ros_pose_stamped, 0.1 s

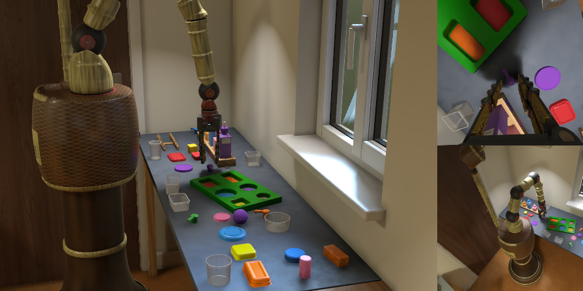R 473 -85 839, 1 0 -100, -86 51 0, 40. Camera -247 -2188 1633, 32 89 -32, 94 -34 0
pose: {position: {x: 0.4728, y: -0.0849, z: 0.8387}, orientation: {x: -0.495, y: 0.869, z: 0.001, w: 0.003}}
gripper: {position: 0.0404}

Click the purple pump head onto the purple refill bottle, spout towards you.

pose: {position: {x: 0.4739, y: -0.0851, z: 0.8382}, orientation: {x: -0.495, y: 0.869, z: 0.000, w: 0.003}}
gripper: {position: 0.0398}
